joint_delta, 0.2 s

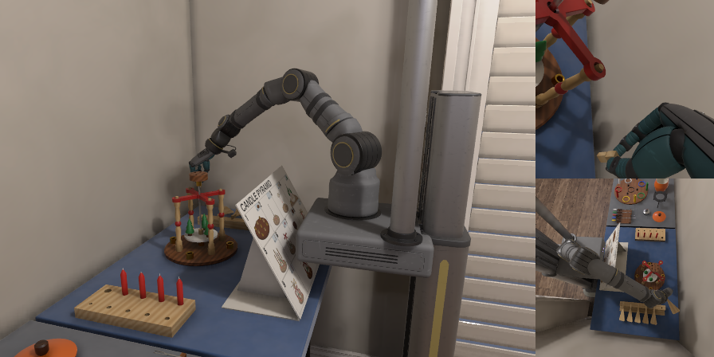R joints 33 44 10 79 36 34 -96, 599 -181 191, 15 -23 -96, 79 61 -2, 0, tips 13 31 104, 14 47 105, 5 37 53. Torso joints 587. Base. Camera -5 1032 537, 27 -93 -25, -96 -28 0

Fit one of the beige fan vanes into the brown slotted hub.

R530485544471470627396501t500508498i501492497m500500500 B500500500
